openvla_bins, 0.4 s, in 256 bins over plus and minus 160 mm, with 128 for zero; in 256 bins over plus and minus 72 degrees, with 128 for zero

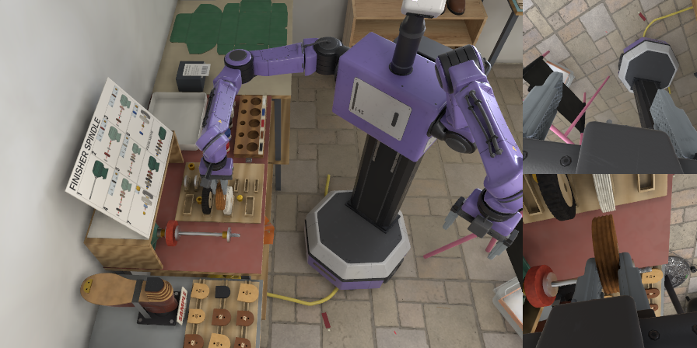R -130 47 1362, 3 65 76, 100 3 -6, 21. L 450 135 929, 4 57 82, -73 -55 42, 94. Camera 1347, -4 -57 -82

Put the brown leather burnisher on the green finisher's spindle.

177 182 126 124 128 128 25 128 128 128 128 128 128 255
